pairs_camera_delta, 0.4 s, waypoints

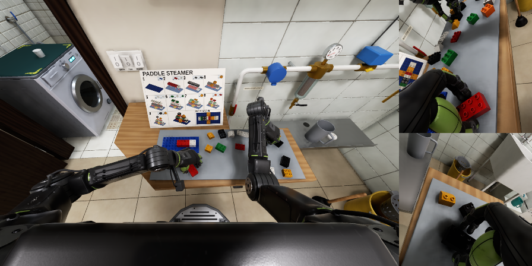R 337 33 690, 0 58 81, 95 25 -18, 41, tips 15 19 124, 24 75 125, 6 74 125, -10 40 66, -21 39 59. L -36 157 599, -1 58 82, -83 45 -33, 40, tips 15 -19 124, 24 -75 125, 6 -75 125, -10 -40 66, -21 -39 59. Base. Head 0 54. Camera 608, 0 -59 -81

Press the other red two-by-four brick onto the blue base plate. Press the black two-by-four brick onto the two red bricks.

R: position x=+0 y=+0 z=+0 rotation rx=-0.3 ry=-0.6 rz=-0.6 grip=-28 thumb thumb_x=+0 thumb_y=+13 thumb_z=+0 index index_x=+0 index_y=-11 index_z=+0 middle middle_x=+1 middle_y=-9 middle_z=+0 ring ring_x=+0 ring_y=+0 ring_z=+0 little little_x=+0 little_y=+0 little_z=-1 | L: rotation rx=+0.0 ry=-0.2 rz=+0.0 grip=-28 thumb thumb_x=+0 thumb_y=-18 thumb_z=-4 index index_x=+0 index_y=+11 index_z=-2 middle middle_x=+0 middle_y=+11 middle_z=-2 ring ring_x=+0 ring_y=+0 ring_z=-1 little little_x=+0 little_y=+0 little_z=-1 | base forward=+1 left=+0 turn_left=+0.0 | head pan=-0.2 tilt=-0.1
